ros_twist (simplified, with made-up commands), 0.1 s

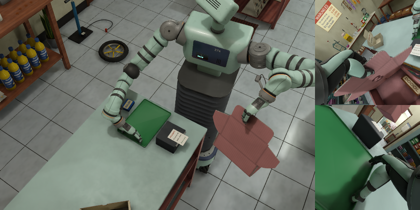R 543 -243 812, 0 4 -100, 10 99 4, 81, tips 13 -17 100, 18 96 101, 4 96 102. L 476 260 1197, 8 -4 -100, -90 42 -9, 0, tips 14 -32 105, 19 -43 105, 4 -43 104. Base. Camera 1227 187 2180, -55 -23 -80, -40 91 2

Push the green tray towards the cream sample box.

right_twist: {linear: {x: 0.132, y: -0.020, z: 0.003}, angular: {x: 0.00, y: 0.00, z: 0.00}}
right_gripper: {position: 0.080}
right_thumb: {thumb_x: 0.000, thumb_y: 0.000, thumb_z: 0.000}
right_index: {index_x: 0.000, index_y: 0.000, index_z: 0.000}
right_middle: {middle_x: 0.000, middle_y: 0.000, middle_z: 0.000}
left_twist: {linear: {x: 0.000, y: 0.000, z: 0.000}, angular: {x: 0.00, y: 0.00, z: 0.00}}
left_gripper: {position: 0.000}
left_thumb: {thumb_x: 0.000, thumb_y: 0.000, thumb_z: 0.000}
left_index: {index_x: 0.000, index_y: 0.000, index_z: 0.000}
left_middle: {middle_x: 0.000, middle_y: 0.000, middle_z: 0.000}
cmd_vel: {linear: {x: 0.000, y: 0.000}, angular: {z: 0.00}}
